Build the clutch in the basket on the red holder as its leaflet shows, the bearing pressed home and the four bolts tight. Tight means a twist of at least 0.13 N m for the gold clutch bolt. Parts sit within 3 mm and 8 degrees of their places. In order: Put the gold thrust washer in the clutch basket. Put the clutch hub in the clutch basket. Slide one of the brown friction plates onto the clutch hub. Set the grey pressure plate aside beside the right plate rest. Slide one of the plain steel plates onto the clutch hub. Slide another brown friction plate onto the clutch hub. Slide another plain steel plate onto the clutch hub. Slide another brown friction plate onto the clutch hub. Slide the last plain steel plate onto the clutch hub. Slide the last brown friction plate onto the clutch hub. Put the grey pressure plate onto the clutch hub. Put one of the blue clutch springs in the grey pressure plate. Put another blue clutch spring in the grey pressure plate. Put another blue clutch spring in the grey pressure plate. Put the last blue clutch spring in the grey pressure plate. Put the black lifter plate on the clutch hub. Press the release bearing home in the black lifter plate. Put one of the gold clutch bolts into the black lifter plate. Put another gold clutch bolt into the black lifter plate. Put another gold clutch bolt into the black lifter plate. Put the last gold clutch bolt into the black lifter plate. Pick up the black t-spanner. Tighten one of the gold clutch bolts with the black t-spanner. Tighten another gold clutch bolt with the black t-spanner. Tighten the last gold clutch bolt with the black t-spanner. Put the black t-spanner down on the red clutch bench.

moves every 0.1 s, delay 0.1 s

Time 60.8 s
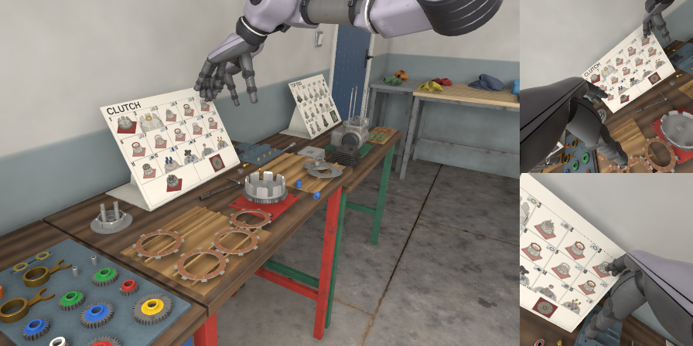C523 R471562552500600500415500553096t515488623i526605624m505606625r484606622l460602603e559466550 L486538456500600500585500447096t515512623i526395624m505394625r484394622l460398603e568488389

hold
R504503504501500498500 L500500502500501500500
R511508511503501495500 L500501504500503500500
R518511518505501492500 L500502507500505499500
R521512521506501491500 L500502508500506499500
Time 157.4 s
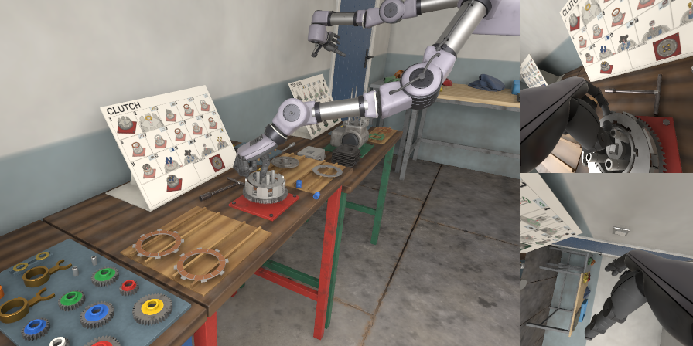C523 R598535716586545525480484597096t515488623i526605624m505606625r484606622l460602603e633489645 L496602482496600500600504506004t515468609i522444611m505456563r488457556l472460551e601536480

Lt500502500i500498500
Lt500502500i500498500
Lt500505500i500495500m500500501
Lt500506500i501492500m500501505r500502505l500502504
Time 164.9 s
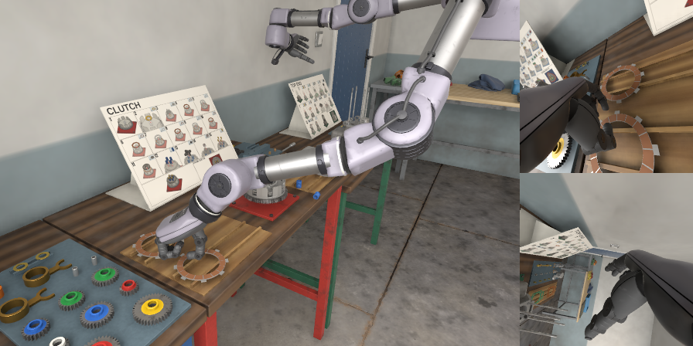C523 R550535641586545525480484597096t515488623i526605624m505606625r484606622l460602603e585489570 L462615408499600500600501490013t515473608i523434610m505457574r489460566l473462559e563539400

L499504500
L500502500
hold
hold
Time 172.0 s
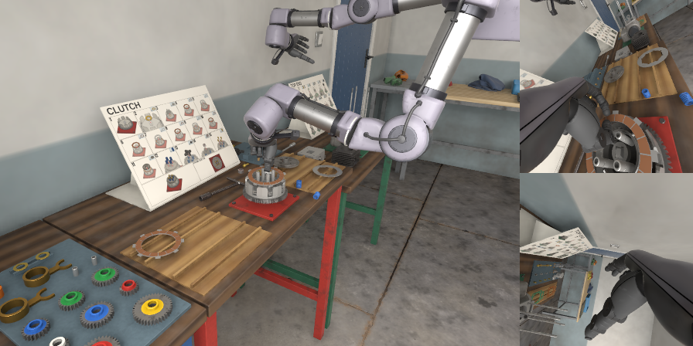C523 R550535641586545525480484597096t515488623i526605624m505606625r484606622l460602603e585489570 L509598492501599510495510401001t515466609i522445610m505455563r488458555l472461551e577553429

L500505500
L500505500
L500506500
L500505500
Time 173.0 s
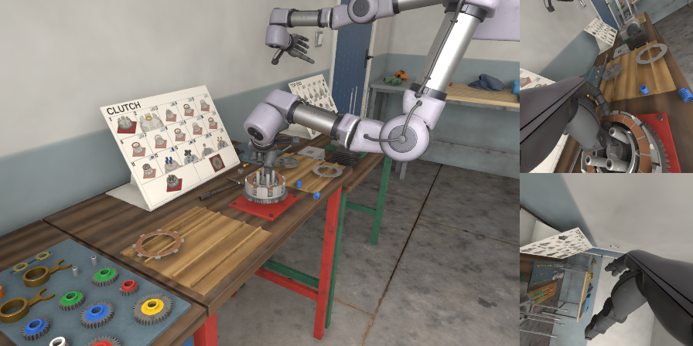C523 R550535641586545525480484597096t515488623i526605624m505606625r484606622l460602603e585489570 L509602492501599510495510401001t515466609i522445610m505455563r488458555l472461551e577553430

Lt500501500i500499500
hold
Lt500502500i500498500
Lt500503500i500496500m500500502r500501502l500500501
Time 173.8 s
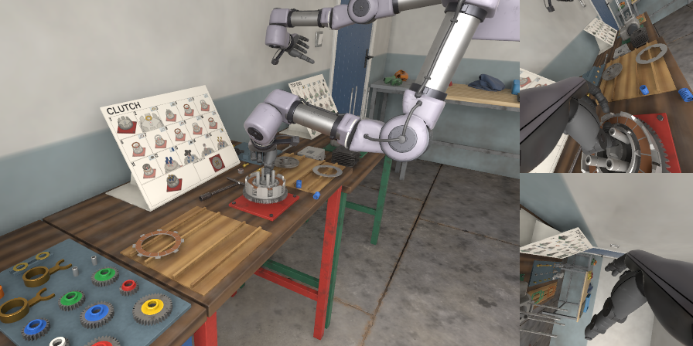C523 R550535641586545525480484597096t515488623i526605624m505606625r484606622l460602603e585489570 L509602492501599510495510401010t515472609i522438610m505456567r488459559l473461554e577553430

Lr500501505
Lm500500502l500500502
Lr500500502l500500501
Lm500500501
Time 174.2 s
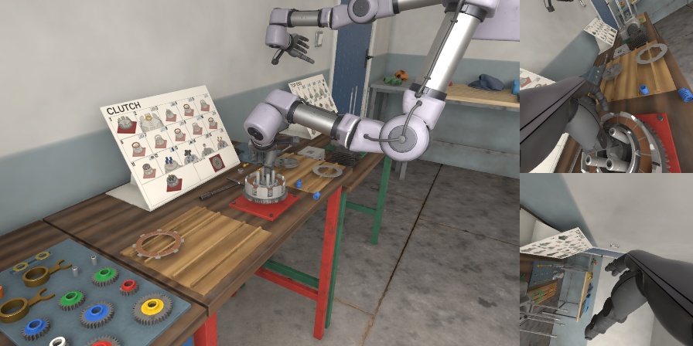C523 R550535641586545525480484597096t515488623i526605624m505606625r484606622l460602603e585489570 L509602492501599510495510401010t515471609i522436610m505457574r489460566l473462559e577553430

hold
L500495500
L500485500
L500477500t500503499i500497499
L500474500
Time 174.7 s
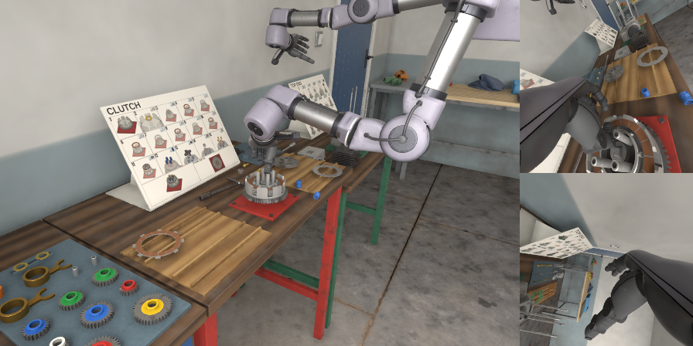C523 R550535641586545525480484597096t515488623i526605624m505606625r484606622l460602603e585489570 L509597492501599510495510401010t515471609i522436610m505457574r489460566l473462559e577553429

L500474500i500497500
L500476500
L500482500
L500491500
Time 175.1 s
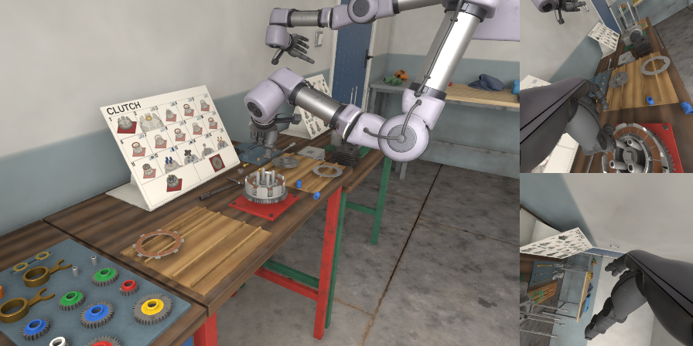C523 R550535641586545525480484597096t515488623i526605624m505606625r484606622l460602603e585489570 L509587492500600510495510401014t515474608i523433610m505457574r489460566l473462559e576552428

hold
hold
hold
B500497500
B499489500
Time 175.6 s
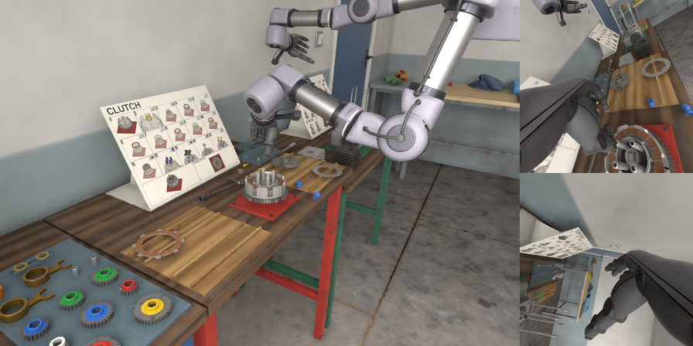C523 R550535641586545525480484597096t515488623i526605624m505606625r484606622l460602603e585489570 L509585492501599510495510401014t515474608i523433610m505457574r489460566l473462559e575552427

B498479500
B497468500
B496458500
B495449500
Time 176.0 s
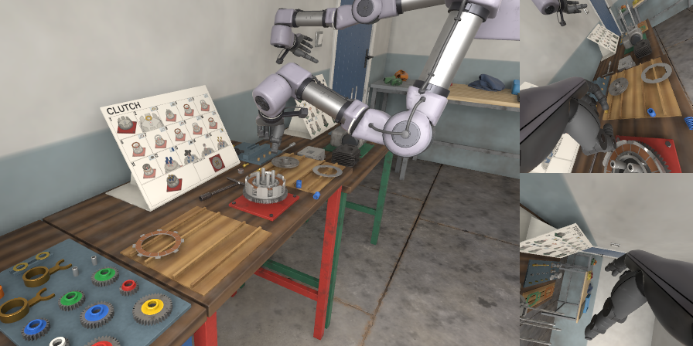C523 R557535649586545525480484597096t515488623i526605624m505606625r484606622l460602603e590490576 L515585500501600510495510401014t515474608i523433610m505457574r489460566l473462559e580552434

B494442500
B494436501
B494434501
B494435500
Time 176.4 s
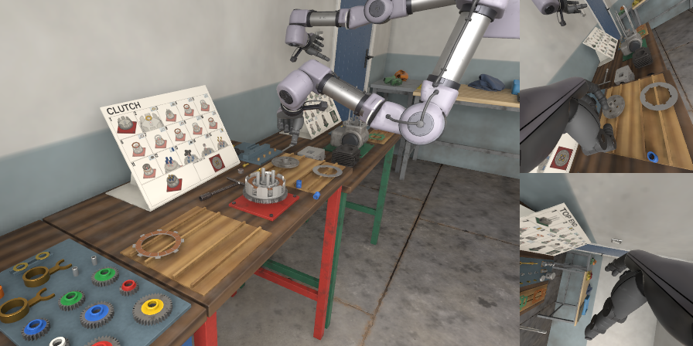C523 R573535669586545525480483597096t515488623i526605624m505606625r484606622l460602603e605490596 L532586521501599510495510401014t515474608i523433610m505457574r489460566l473462559e596552453

B494436500
B494437500
B494443500
B495449500
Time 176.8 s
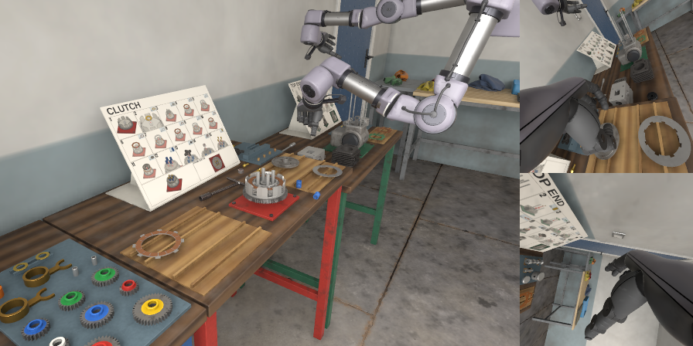C523 R590535691586545525480483597096t515488623i526605624m505606625r484606622l460602603e622490618 L548586543501599510495510401014t515474608i523433610m505457574r489460566l473462559e613552476

B496458501
B497468501
B498479500
B499490500
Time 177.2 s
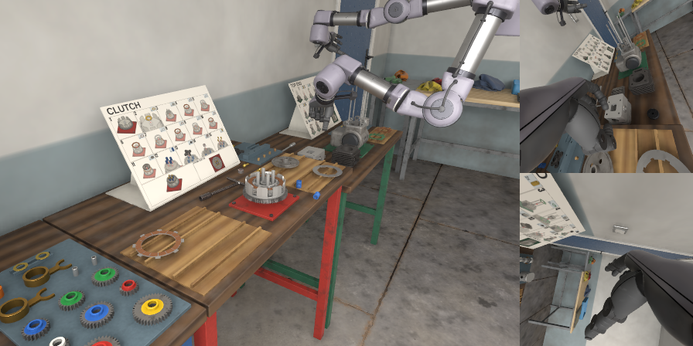C523 R600535705586545525480484597096t515488623i526605624m505606625r484606622l460602603e633489633 L559586556501599510496510401014t515474608i523433610m505457574r489460566l473462559e624552490

hold
hold
hold
hold
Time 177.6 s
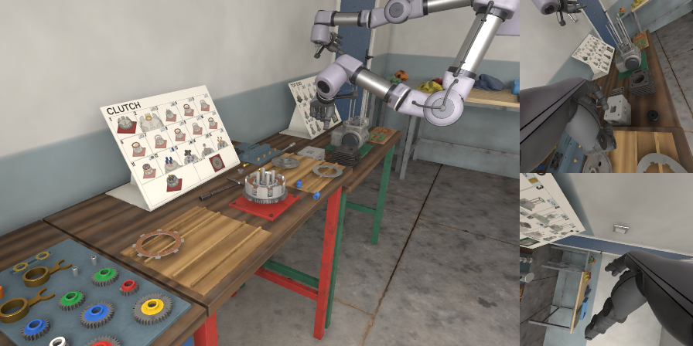C523 R600535705586545525480484597096t515488623i526605624m505606625r484606622l460602603e635489635 L559585557501600510496510401014t515474608i523433610m505457574r489460566l473462559e626552492

hold
hold
L499508494499495500500
L498518487497488500500
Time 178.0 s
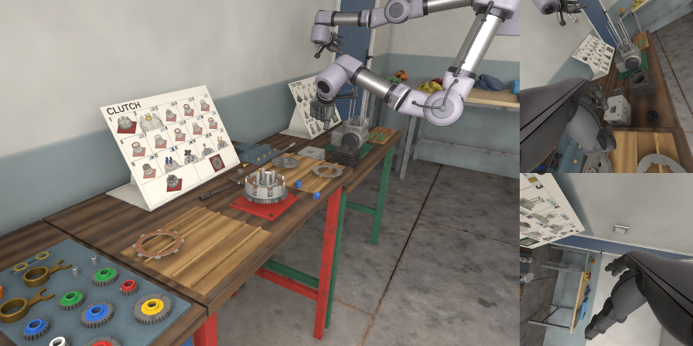C523 R600535705586545525480484597096t515488623i526605624m505606625r484606622l460602603e635489635 L559586557500599510496510401014t515474608i523433610m505457574r489460566l473462559e626552492

L498527480495482500500
L497533476495479500500
L497536477495479500500
L497537479496481499500
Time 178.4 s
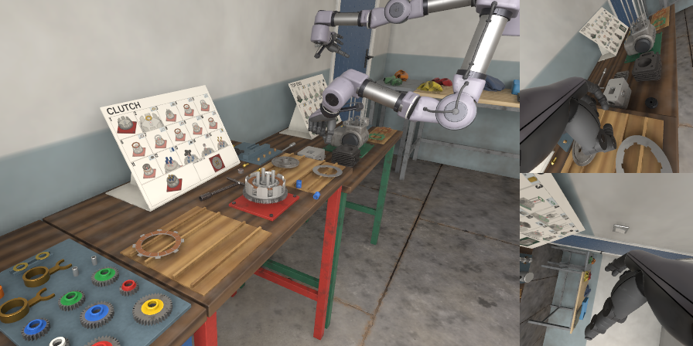C523 R600535705586545525480484597096t515488623i526605624m505606625r484606622l460602603e635489635 L558598548500600503523503403014t515474608i523433610m505457574r489460566l473462559e633553488

L498530488498489500500
L499522495499495501500
L500513499
hold
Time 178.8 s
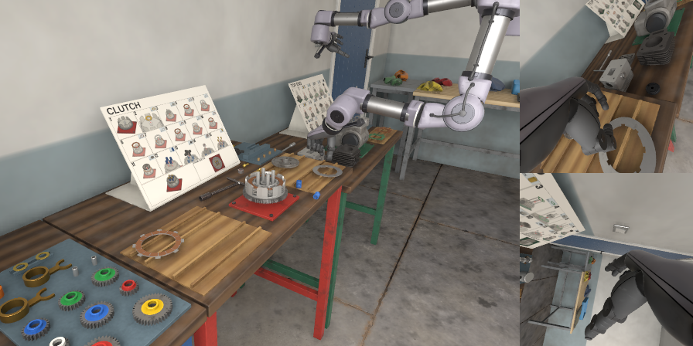C523 R600535705586545525480484597096t515488623i526605624m505606625r484606622l460602603e635489635 L557610543500600500537500407014t515474608i523433610m505457574r489460566l473462559e637554487

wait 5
L499499500
hold
hold
hold
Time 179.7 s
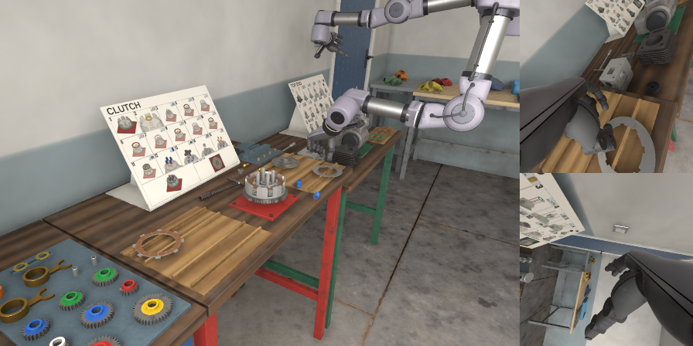C523 R600535705586545525480484597096t515488623i526605624m505606625r484606622l460602603e635489635 L557610543500600500537500407014t515474608i523433610m505457574r489460566l473462559e637554487

L500508500
L500515500
L501516500
L500512500500501501500
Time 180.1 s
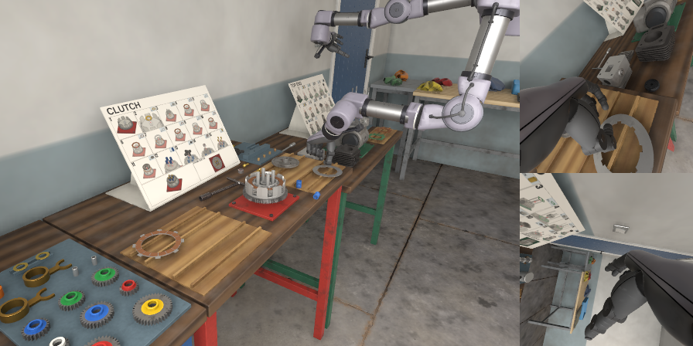C523 R600535705586545525480484597096t515488623i526605624m505606625r484606622l460602603e635489635 L557614543500600500537500407014t515474608i523433610m505457574r489460566l473462559e637554488

L499508500
L500505500
hold
hold
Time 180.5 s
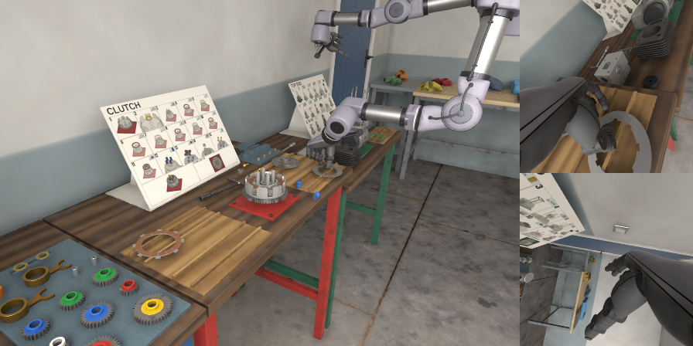C523 R600535705586545525480484597096t515488623i526605624m505606625r484606622l460602603e635489635 L557617543499600500536501407014t515474608i523433610m505457574r489460566l473462559e637554489

Lt501498501i500502500
Lt501495501i500505500
Lt500495500
Li500505500
Li500505500
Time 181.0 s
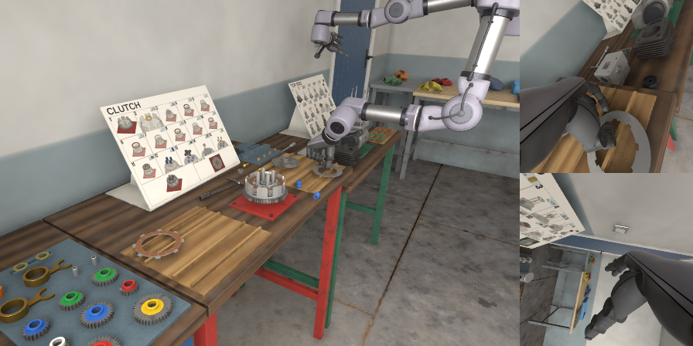C523 R600535705586545525480484597096t515488623i526605624m505606625r484606622l460602603e635489635 L557617543499600500536501407009t516470609i522437610m505457574r489460566l473462559e637554489

Lt500499500i499505500
Lt500498500i499505500
Lt500497500i500500499
Lt500496500i500499500
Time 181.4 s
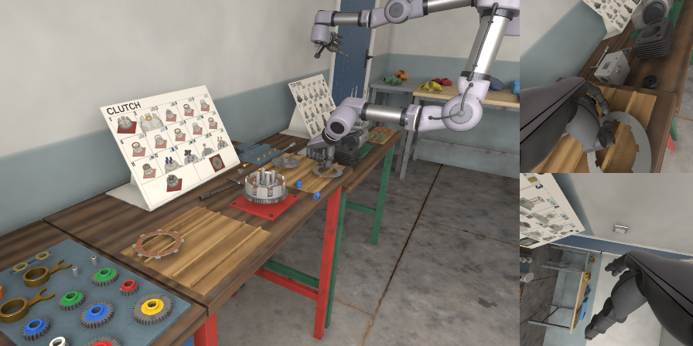C523 R600535705586545525480484597096t515488623i526605624m505606625r484606622l460602603e635489635 L557617543499600500536501407004t515468608i522443610m505457574r489460566l473462559e637554489

Lt501498499i500504498m500500499r500500499
Lt501496497i499509496m500500497r500500497l500500498
Lt501493495i499512494
Lt501491496i499510495m500500497r500500497l500500497
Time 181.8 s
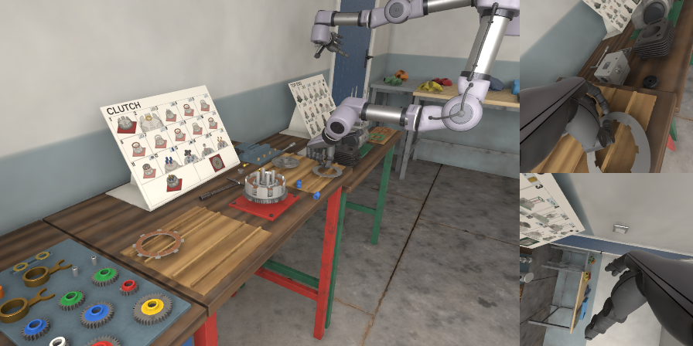C523 R600535705586545525480484597096t515488623i526605624m505606625r484606622l460602603e635489635 L557617543499600500536501407003t515468609i522443610m505456573r489460565l473462559e637554489

Lt502489495m500500497r500500497
Lm500500497l500500498
Lm500500497r500500497l500500498
hold
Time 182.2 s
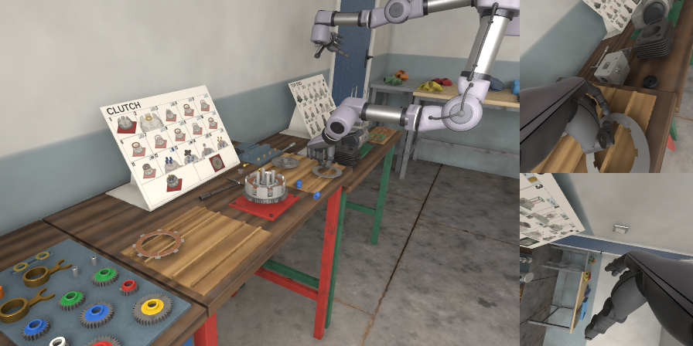C523 R600535705586545525480484597096t515488623i526605624m505606625r484606622l460602603e635489635 L557617543499600500536501407003t515468609i522444610m505456569r489460561l473462556e637554489

Lm500500497r500499497l500499498
L500495500
L500489500m500500497r500499498l500499498
L500480500
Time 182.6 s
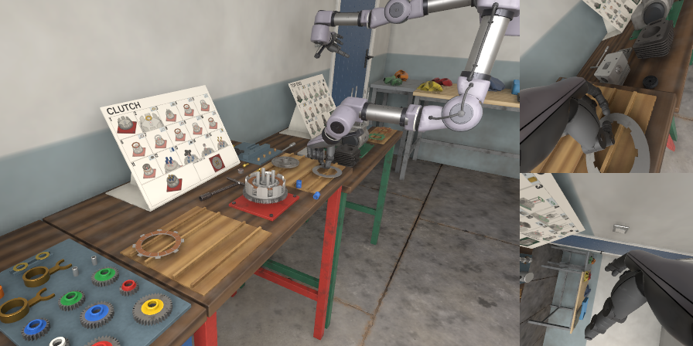C523 R600535705586545525480484597096t515488623i526605624m505606625r484606622l460602603e635489635 L557616543499600500536501407003t514468609i522444610m505456566r488459558l473462553e637554489

L499472499500499500500
L497466496500498500500m500499499r500499499l500499499
L492465491500495499500
L479474479501488499500
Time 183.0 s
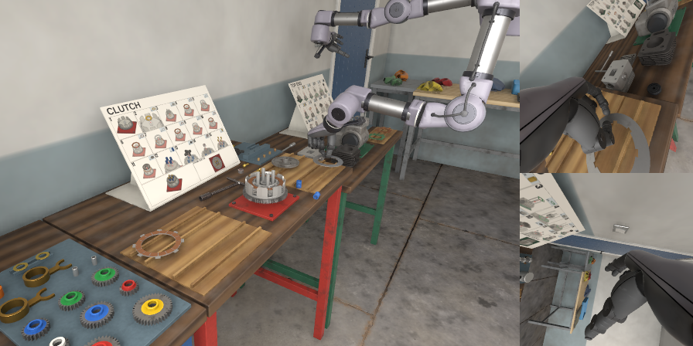C523 R600535705586545525480484597096t515488623i526605624m505606625r484606622l460602603e635489635 L557605542498600500538501407003t514468609i522444610m505456564r488458557l473461552e637553485

L466484468501481500500
L461490461501478500500
L460491460501477501500
L461491461501477501500
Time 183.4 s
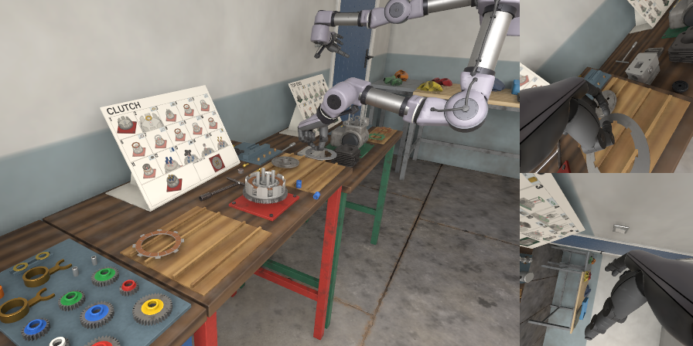C523 R600535705586545525480484597096t515488623i526605624m505606625r484606622l460602603e635489635 L545597530499600501559502419004t514468609i522444610m505455563r488458556l472460551e630549474

L461491461501477501500
L459490460501476502500
L460491461501477502500
L461491462500477501500
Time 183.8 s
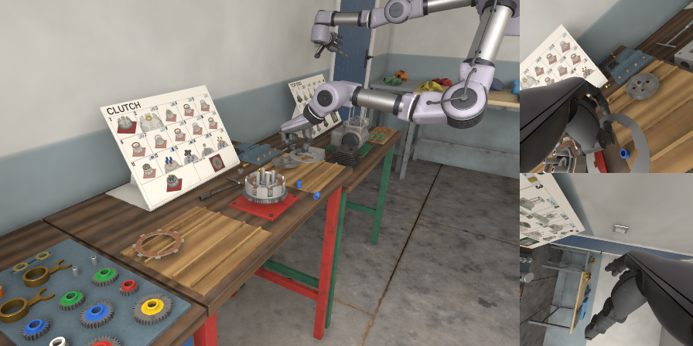C523 R600535705586545525480484597096t515488623i526605624m505606625r484606622l460602603e635489635 L527593513498600503583504444004t514468609i522444610m505455563r488458556l472460551e622543465

L461491461500477501500
L461491462500477502500
L461492461500477502500
L463494463500478502500
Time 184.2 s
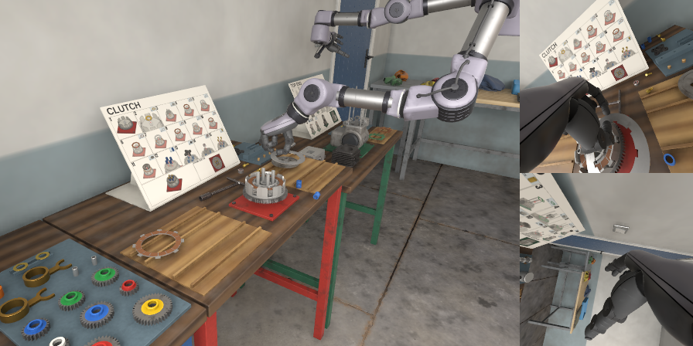C523 R600535705586545525480484597096t515488623i526605624m505606625r484606622l460602603e635489635 L510589496495600503597505475004t514468609i522444610m505455563r488458556l472460551e614538463

L466498466499480501500
L478508478499487501500
L489516490499493501500t503488494r500499500l500499499
L498515498
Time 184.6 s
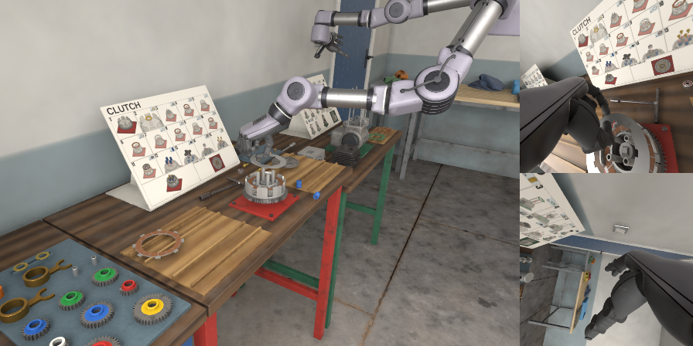C523 R600535705586545526480484597096t515488623i526605624m505606625r484606622l460602603e635489635 L496588483493600502600507503004t514468609i522444610m505455563r488458556l472460551e605536468

hold
hold
hold
hold
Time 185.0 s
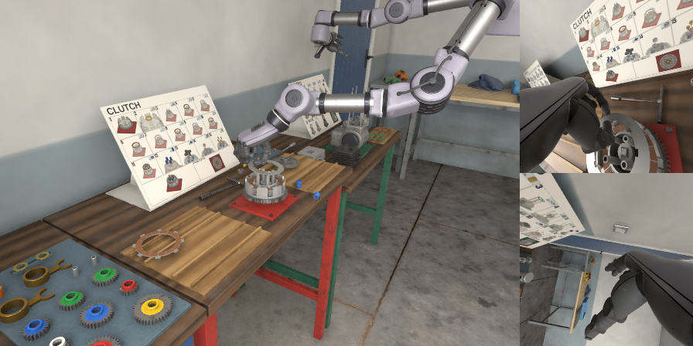C523 R600535705586545525480484597096t515488623i526605624m505606625r484606622l460602603e635489635 L496592482493600501600507505004t515468609i522444610m505455563r488457556l472459550e604536471

L501501500499500501500
L500501500499500503500
L500503500
L500505500
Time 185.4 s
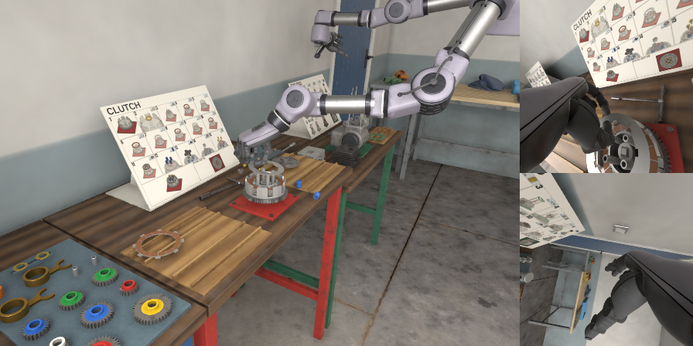C523 R600535705586545525480484597096t515488623i526605624m505606625r484606622l460602603e635489635 L496592482491600500599509505004t515468609i522444610m505455563r488457556l472459550e605537471

L500505500
L500505500
L500505500
L500505500
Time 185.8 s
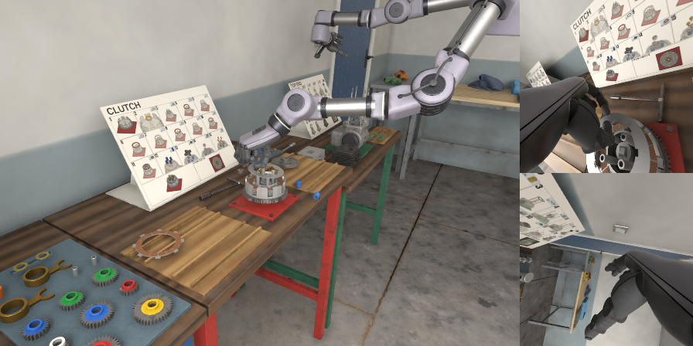C523 R600535705586545525480484597096t515488623i526605624m505606625r484606622l460602603e635489635 L496594482490600500599510505004t515468609i522444610m505455563r488457556l472459550e605537472

L500505500
L500506500
L500506500
L500505500
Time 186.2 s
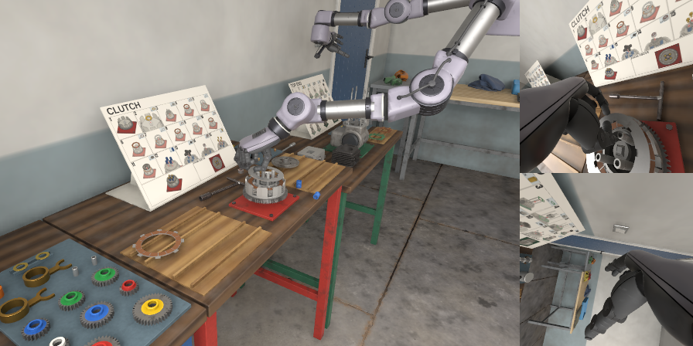C523 R600535705586545525480484597096t515488623i526605624m505606625r484606622l460602603e635489635 L496597482490600501599510505004t515468609i522444610m505455563r488457556l472459550e605538473

L500505499
L500506499
L500506500
L500506500
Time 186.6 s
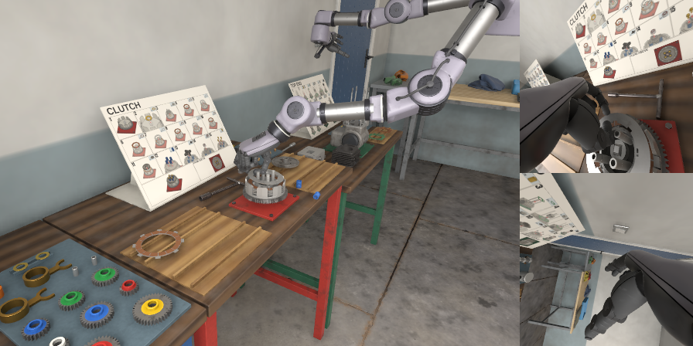C523 R600535705586545525480484597096t515488623i526605624m505606625r484606622l460602603e635489635 L496599482490600501599510505004t515468609i522444610m505455563r488457556l472459550e605538475

L500505500
L500505499
hold
hold
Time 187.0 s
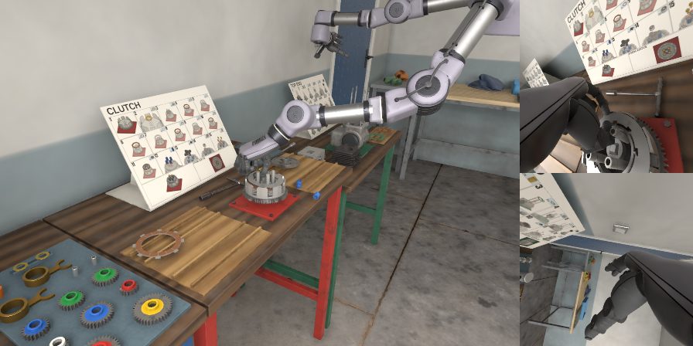C523 R600535705586545525480484597096t515488623i526605624m505606625r484606622l460602603e635489635 L496601482490600500599510505004t515468609i522444610m505455563r488457556l472459550e604538476

hold
Lt502494498i500505498
Lt500499500i500501500
Lt500501500i500499500
hold
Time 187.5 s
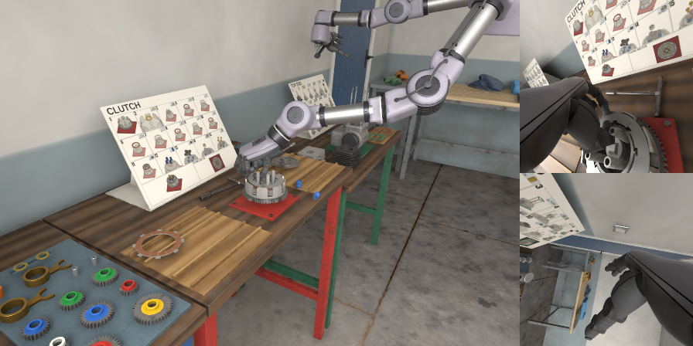C523 R600535705586545525480484597096t515488623i526605624m505606625r484606622l460602603e635489635 L496602482490600500599510505004t515468609i522444611m505455563r488457556l472459550e604539476

Lt500502500i500498500
Lt499502500i500498500
Lt499506500i500495500m500500501
Lt500508500i501492500m500501505r500502504l500501504
